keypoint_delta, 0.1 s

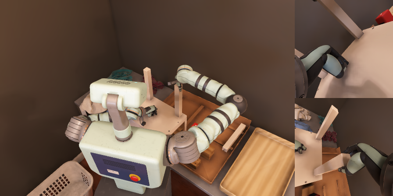R 96 900 1010, -1 100 1, -8 -1 100, 26, tips 4 21 103, 21 58 105, 2 60 105. L -52 1129 1023, 33 91 26, -71 42 -56, 0, tips 18 -37 68, 14 -42 105, 5 -37 62. Base. Camera 1373, -6 69 72, 100 9 0

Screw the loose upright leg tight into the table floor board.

R500501502500499513503500484t516535482i496471486m501489496 L500501501500501499500501499t500500500i499495500m499500500 B500500500
